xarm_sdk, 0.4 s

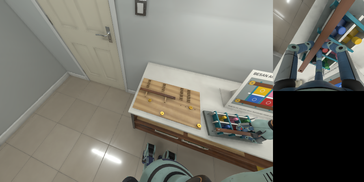R 331 -341 882, -1 1 -100, 98 19 -1, 21, tips 0 -22 147, 14 10 146, -13 10 146. Base. Head 19 58. Camera 40 233 1473, 51 18 -84, 33 -94 0
arm.set_servo_cartesian([331.0, -341.1, 881.8, -179.7, -0.6, 100.7])
arm.set_gripper_position(127)
arm.move_thumb(0.0, -22.1, 147.0)
arm.move_index(14.3, 10.2, 145.7)
arm.move_middle(-12.7, 10.0, 145.6)
base.move(0.0, 0.0, 0.0)
head.move(19.3, 57.5)

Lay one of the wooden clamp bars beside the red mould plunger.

arm.set_servo_cartesian([331.3, -341.6, 875.4, -179.5, -1.4, 100.7])
arm.set_gripper_position(40)
arm.move_thumb(0.0, -16.1, 144.9)
arm.move_index(12.3, 7.1, 144.6)
arm.move_middle(-10.0, 6.0, 143.9)
base.move(-0.1, -0.1, 0.0)
